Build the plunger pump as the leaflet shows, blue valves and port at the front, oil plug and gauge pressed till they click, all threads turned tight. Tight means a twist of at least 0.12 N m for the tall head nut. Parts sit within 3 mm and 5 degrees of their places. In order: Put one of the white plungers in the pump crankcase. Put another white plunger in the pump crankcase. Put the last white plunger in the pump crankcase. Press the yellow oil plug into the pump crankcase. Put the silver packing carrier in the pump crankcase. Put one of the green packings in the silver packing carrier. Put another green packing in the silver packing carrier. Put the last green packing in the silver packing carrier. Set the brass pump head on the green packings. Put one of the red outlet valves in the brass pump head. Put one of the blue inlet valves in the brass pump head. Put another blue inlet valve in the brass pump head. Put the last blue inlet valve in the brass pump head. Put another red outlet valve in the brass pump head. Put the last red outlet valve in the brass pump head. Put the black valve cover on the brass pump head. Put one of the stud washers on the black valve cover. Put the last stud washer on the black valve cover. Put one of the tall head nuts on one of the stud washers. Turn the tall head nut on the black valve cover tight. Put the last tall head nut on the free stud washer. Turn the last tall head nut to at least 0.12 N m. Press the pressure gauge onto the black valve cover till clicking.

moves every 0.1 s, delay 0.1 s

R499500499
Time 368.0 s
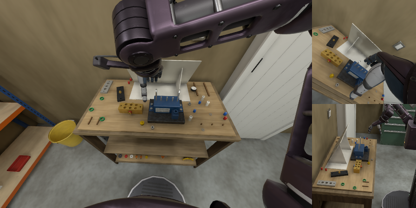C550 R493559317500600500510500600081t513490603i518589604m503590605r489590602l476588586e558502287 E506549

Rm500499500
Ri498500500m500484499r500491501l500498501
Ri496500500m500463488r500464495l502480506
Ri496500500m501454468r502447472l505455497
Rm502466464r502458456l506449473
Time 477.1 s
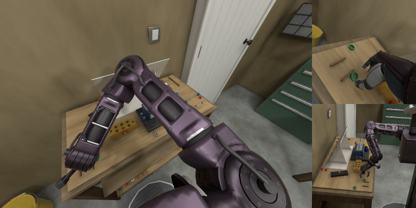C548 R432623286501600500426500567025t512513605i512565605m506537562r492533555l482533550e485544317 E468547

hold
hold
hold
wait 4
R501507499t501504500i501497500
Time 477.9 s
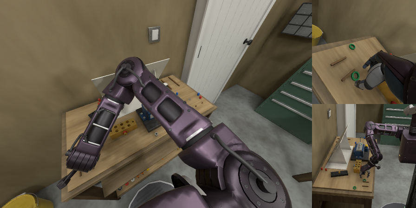C548 R432624286500600500426500567025t512513605i512565605m506537562r492533555l482533550e485545317 E468547

R501514498500499501500t501509499i501492499m500500498r500501498l500500498
R500517498t500503500i500497500m499500500r500501500l501500500
R500515498500500500500t500504500i500496500m500500501r500500501l500500501
R500510499t500503500i500497500l500500501
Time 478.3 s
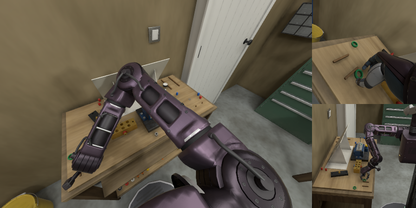C548 R432630286500600500425500566017t513519605i513561605m505537561r492534555l482533550e484550317 E468547

R500505499t500504500i500496500m500500501
Rt500505500i500496500
Rt500502500i500501500
Rt500504499i500497499m500500499r500500499
Rt501508498i501493498m500500497r500500498l500500498
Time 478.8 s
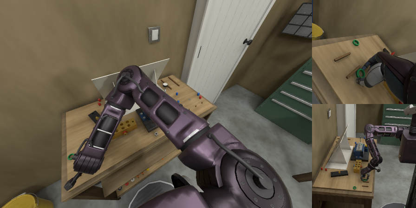C548 R432630286500600500425500567014t513521605i513558605m505537562r492534555l482533550e484551317 E468547

Rr500500497l501500498
Rm500500497l501500498
Ri500495499m500500497r500500498l501500498
Rr500500498l500500498
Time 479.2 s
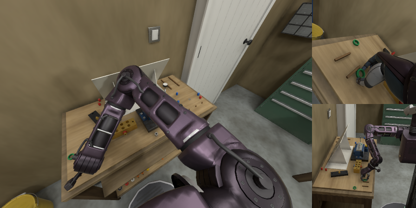C548 R432631286500600500425500567013t513521605i513557605m505537559r492534553l483533548e484551317 E468547

Rm500500497r500500498l500500498
R499496500r500500498l500500498
R499487501
R504477508
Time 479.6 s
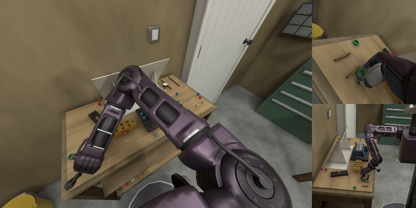C548 R432630286500600500425500567013t513522604i513557605m505537556r492534550l482533546e484550317 E468547

R511472519i501494499m500501499r499501499l500501499
R516470531500499500500
R519469538
R520469541500499500500e547471516
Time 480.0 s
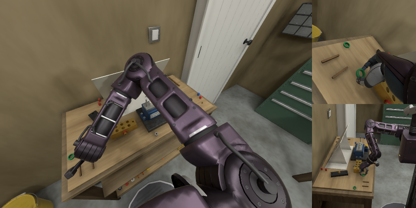C548 R436620294500600500425500566013t513522604i513557605m505538555r492534549l482534544e493542322 E468547

R521470541r500501499e548472512
R521470541e548475508
R521470541500499500500e550478505
R522470542
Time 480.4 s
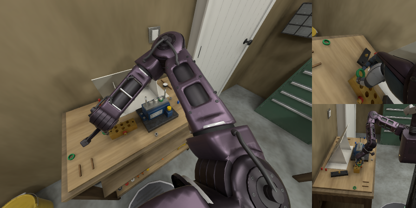C548 R444608311500600500424500566013t513522604i513557605m505538554r491535548l482534544e513531327 E468547

R524473541
R526478541
R529482541501499499500e548503500
R533488540
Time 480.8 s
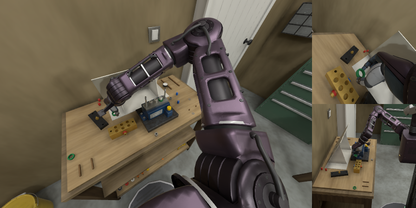C548 R454596328499600500424500565013t513522604i513557605m505538554r492535548l482534544e533525328 E468547

R537493539e548517499
R539497539500499500500e547520497
R540499537
R543498530
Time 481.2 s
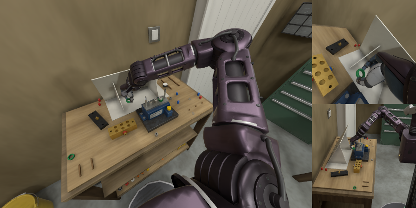C548 R468593345500600500423500564013t513522604i513557605m505538554r492535548l482534544e552532327 E468547

R547496520e545521486
R550494509501499499500
R549493497
R540496491
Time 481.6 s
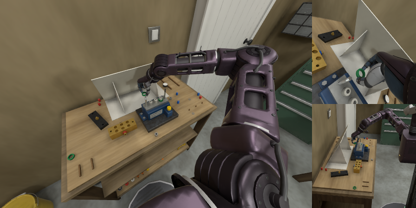C548 R490591355500600500422500563013t513522604i513557605m505538554r492535548l482534544e575541319 E468547

R526506491
R512512495
R504511498
R500508499
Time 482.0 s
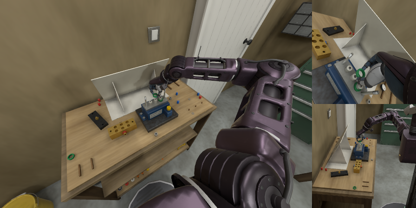C548 R500593353500600500422499563013t513522604i513557605m505538554r492535548l482534544e581545316 E468547

R499507499t499507499
R499506499
R499504499500499500500
hold
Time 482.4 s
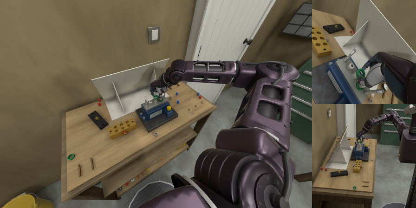C548 R500597353500600500422500562013t512522605i513557605m505538554r492535548l482534544e581546316 E468547

hold
hold
hold
Rt502506498
hold
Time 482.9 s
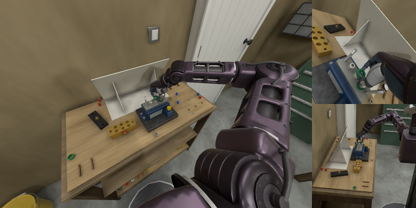C548 R500597352500600500421500562013t511522605i513557605m505538554r492535548l482534544e581546316 E468547

R499500499
hold
hold
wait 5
R499503499500500501500
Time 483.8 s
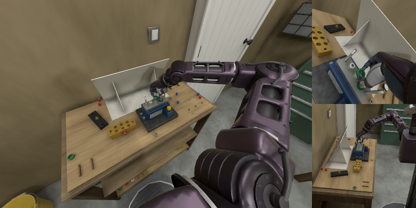C548 R500597352500600500421500562013t513522604i513557605m505538554r492535548l482534544e581546316 E468547

R499507499501500502500
R500511499
R500513499
R499513499
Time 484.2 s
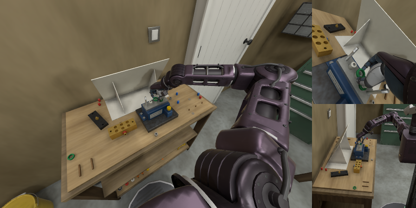C548 R500601352498600501421498562013t513522604i513557605m505538554r492535548l482534544e582548315 E468547

R499512499
R499507499
hold
R499500499
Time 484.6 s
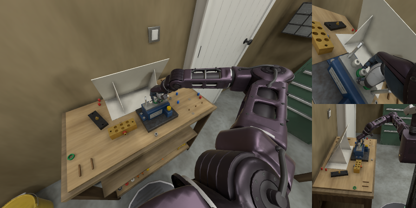C548 R500604353498600501421498562013t513522604i513557605m505538554r492535548l482534544e581549316 E468547

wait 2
Rt500503499i501496499
R500499499t501500500i500499500
Rt500498500i500502500
R499499499t500496500i500505500
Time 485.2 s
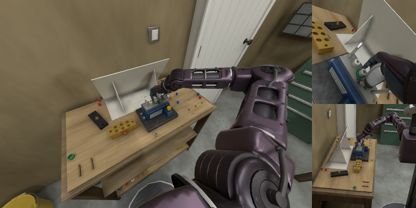C548 R500604352498600501421498562015t513521604i513558605m505538554r492535548l482534544e582549316 E468547

Rt500496500
Rt500496500m500500502r500500501l500500501
Rm500499504r500500503l500500502
R499494499t500497500i500503500m500500505l500499503
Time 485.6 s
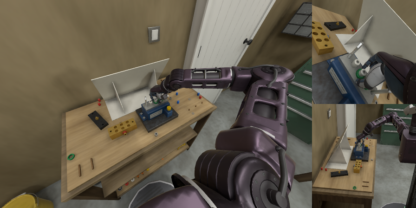C548 R500604352498600501421498562021t513517604i513562605m505538555r492535549l482534545e581549316 E468547

R499484499m500500504r500500502l500500503
R493473495t500498500m500499504r500500502
R484464489m500499503l500500501
R474460483500501500500r500500502l500500501
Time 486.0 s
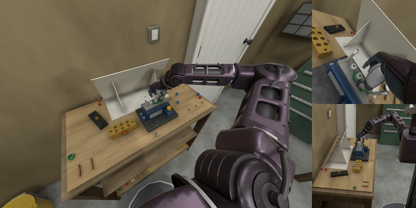C548 R497595351498600501421498562024t513514604i513565605m505536562r492535552l482534548e580546316 E468547

R469458480
R465462477499501499500r500500502l500500501
R460469474
R455479471r500499501e460470513
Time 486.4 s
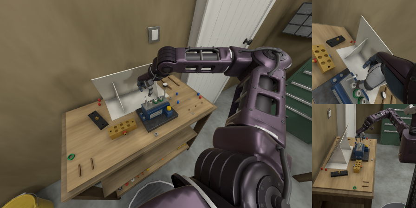C548 R486581343499600500422499563024t513514604i513565605m505536562r492535554l481534549e573539320 E468547

R452488469500501500500
R452496468r500499501l501499501
R451500468
R451505469
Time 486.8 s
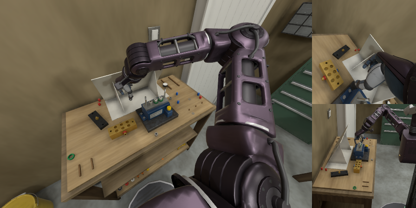C548 R467576330499600500423499564024t513514604i513565605m505536562r492534555l482533550e555527325 E468547

R452510469e442488503
R454516469500501500500
R456521470
R457526471
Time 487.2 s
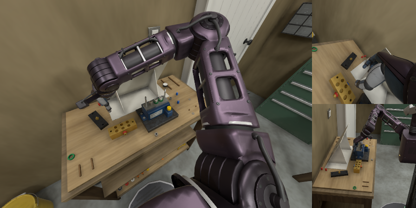C548 R447581318500600500424500565024t513514604i513565605m505536562r492534556l482533550e531522327 E468547

R459530473
R460533473500501501500e446516491
R460533473
R460533473
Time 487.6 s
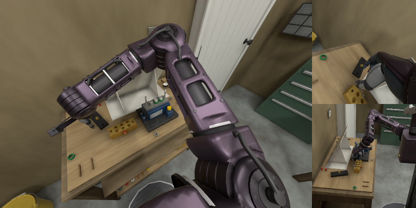C548 R431594307500600500424500565024t513514604i513565605m505536562r492534556l482533550e508528324 E468547

R461533474500500500500
R461534475500501500500
R461533475e459539480
R463532476e468550483
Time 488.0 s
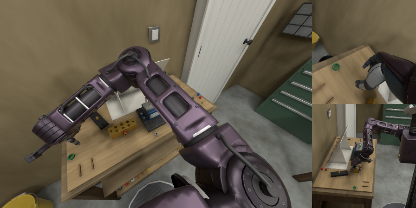C548 R415608296500600500425500566024t513514604i513565605m505536562r492534556l482533550e488538317 E468547

R468532479
R478528485
R488522492
R496515498e503542500
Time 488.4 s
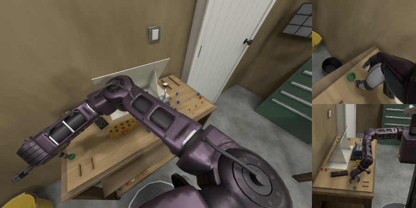C548 R403620288500600500425500566024t513514604i513565605m505536562r492534556l482533550e476554309 E468547

R500508501e508540504
R502504502500501500500e504523501
hold
hold
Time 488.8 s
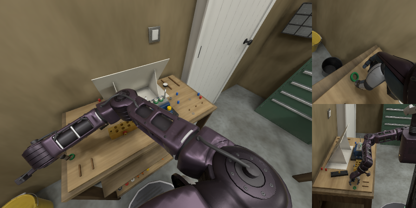C548 R402623288500600500425500567024t513514604i513565605m505536562r492534556l482533550e477566309 E468547

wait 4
R501500499
hold
R501500500
hold
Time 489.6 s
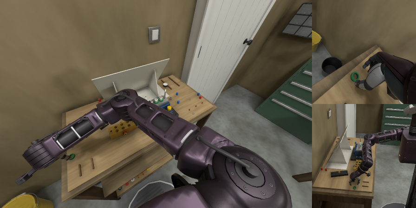C548 R403623288500600500425500567024t513514604i513565605m505536562r492534556l482533550e477567309 E468547

hold
hold
R501507498t500503500i500497500e500511498
R501514497t500507499i500493499m500500498r500500498l500500498e502520497
R501518497t500502500i500498500m500501500r500500499l501500500
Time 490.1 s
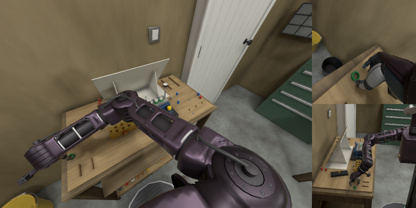C548 R403625288500600500425500567022t513515604i513563605m505536562r492534556l482533550e477568309 E468547

R500516498t500505500i500495500m500500498r500500498l500500499
R500511499t500502501i500497501m500500501r500500501l500500501
Rt500503500
Rt500503500i500496500
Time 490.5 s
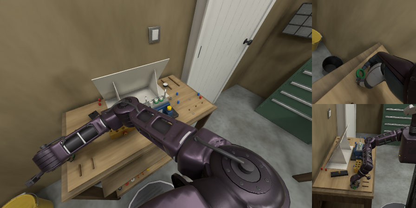C548 R403631288500600500425500567015t513520604i513558605m505536561r492534555l482533549e478574308 E468547

Rt500504500i500495500
R500501499t500502500i500496499
Rt500506499i501492498m500500498r500500498l500500498
Rm500500497
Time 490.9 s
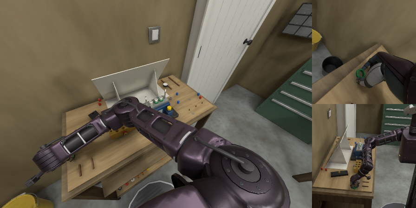C548 R403630288500600500425500567014t513521605i513558606m505537562r492534555l482533550e478574308 E468547

Rt501508498i501491498r500500497l501500498
Rt500508498m500500497l501501498
Rr500500498
Rm500500497r500500498l500500498
R501496499
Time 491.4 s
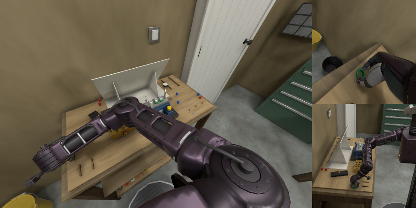C548 R403631288500600500425500567013t513522604i513557605m505537558r492534552l483534547e478574308 E468547

R501486499m500500498r500500498l500500498
R506474503
R515465509
R523460514m500501499r500501499l500501499e519468524
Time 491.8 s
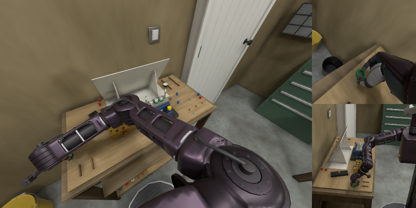C548 R405624289500600500425500567013t512521604i513556605m506537555r492534550l482533545e480569312 E468547

R527458517500499500500e522452525
R529456519
R531455519e527436516
R531456519t502508498i501492498r500501499e531426510
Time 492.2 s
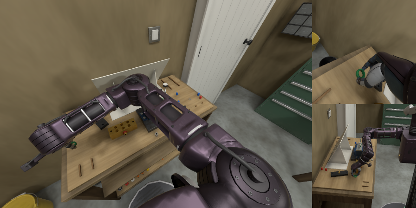C548 R414609295499600500425499566013t512521604i513556605m506538554r492534549l482534544e487556319 E468547

R531455519500499499500e534431504
R532456519e539444502
R533459521e543455502
R537465523e548470505
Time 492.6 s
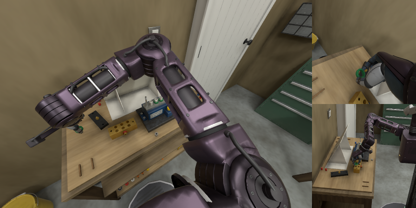C548 R426591303499600500424499565013t513521604i513556605m506538554r492535548l482534544e501530322 E468547

R540473526e553484508
R544481528500499499500t500507498e556495509
R545489529e557502508
R546495529e557507505
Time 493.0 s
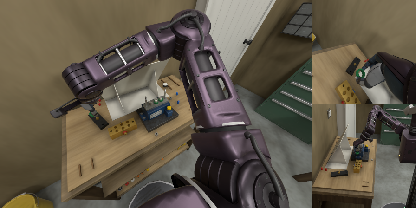C548 R443579314499600500424499565013t513521604i513556605m506538554r492535548l482534544e523522325 E468547

R546498529e557511502
R546499529500499499500e557518500
R546500529
R546500529
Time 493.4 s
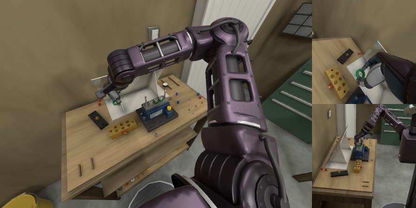C548 R464578328500600500423500564013t513521604i513556605m506538554r492535548l482534544e552529326 E468547

R546500529
R545502529
R542506528500499500500
R537515524
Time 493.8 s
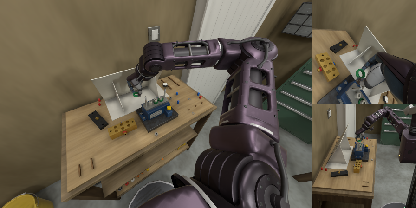C548 R480578339500600500423500563013t513521604i513556605m506538554r492535548l482534544e567535323 E468547

R528527518
R517532511e515514493
R508531505501499499500
R502523500
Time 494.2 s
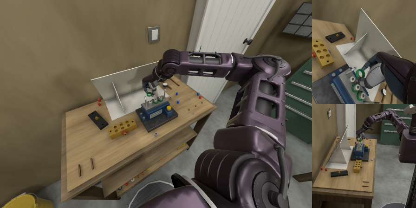C548 R493588348499600499422500563013t513521604i513556605m506538554r492535548l482534544e577544319 E468547

R499515499
R499508499
R499506499
R499505499
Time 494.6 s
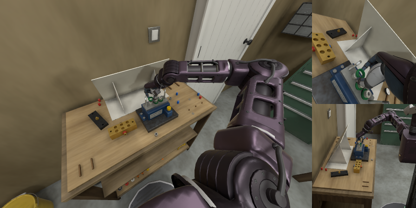C548 R493595348500600500422500562013t513521604i513556605m506538554r492535548l482534544e577546319 E468547

R499504499
hold
hold
R500500499
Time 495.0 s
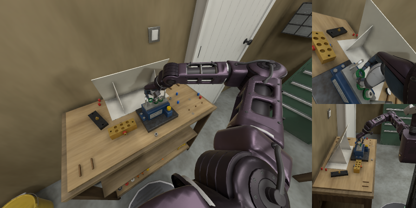C548 R493597348500600500422500562013t513521604i513556605m506538554r492535548l482534544e577546319 E468547

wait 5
R498499499
hold
hold
R499500499
hold
hold
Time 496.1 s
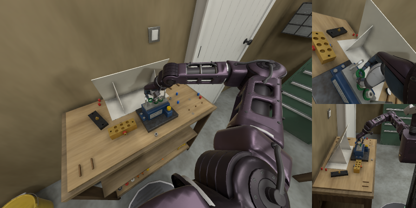C548 R493597348500600500422500562013t513521604i513556605m506538554r492535548l482534544e577546319 E468547

R499503500500500501500
R499505500
R500504500501500501500
hold
R499503499
